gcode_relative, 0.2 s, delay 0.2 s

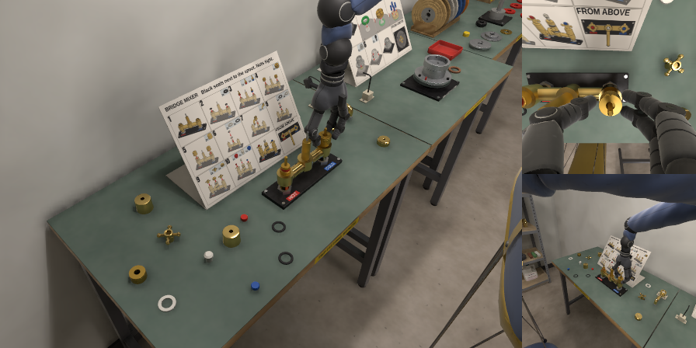R 594 -403 112, 0 0 -100, -33 -94 0, 41, tips 0 -32 177, 15 31 178, -15 31 178. Camera 313 507 844, 34 -64 -69, -88 -47 0

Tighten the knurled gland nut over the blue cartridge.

G91 G1 X-0.5 Y-0.3 Z-0.7 A0.1 B0.0 C19.1 S40.6
